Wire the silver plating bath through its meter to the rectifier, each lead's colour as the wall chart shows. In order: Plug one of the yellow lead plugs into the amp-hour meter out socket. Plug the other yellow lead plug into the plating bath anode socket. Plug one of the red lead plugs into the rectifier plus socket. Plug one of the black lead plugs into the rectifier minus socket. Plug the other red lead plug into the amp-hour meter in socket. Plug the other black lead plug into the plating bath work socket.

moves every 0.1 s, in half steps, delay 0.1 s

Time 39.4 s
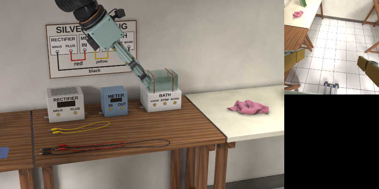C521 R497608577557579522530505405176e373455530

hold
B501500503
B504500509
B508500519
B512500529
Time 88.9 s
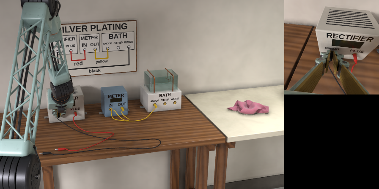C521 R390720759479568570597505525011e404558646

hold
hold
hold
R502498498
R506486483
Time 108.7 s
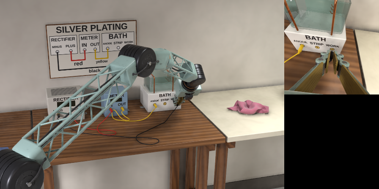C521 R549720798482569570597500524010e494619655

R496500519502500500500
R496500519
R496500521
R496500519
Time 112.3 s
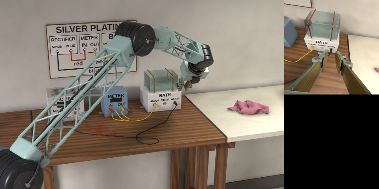C521 R554691777482569570597500524027e492592638

hold
hold
hold
hold
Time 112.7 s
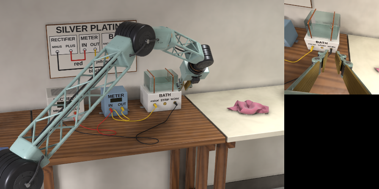C521 R554691777482569570597500524027e492592638

hold
hold
hold
hold
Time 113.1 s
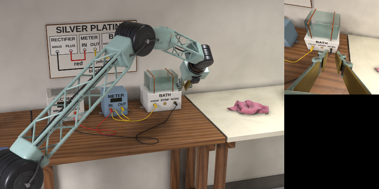C521 R554691777482569570597500524027e492592638

done
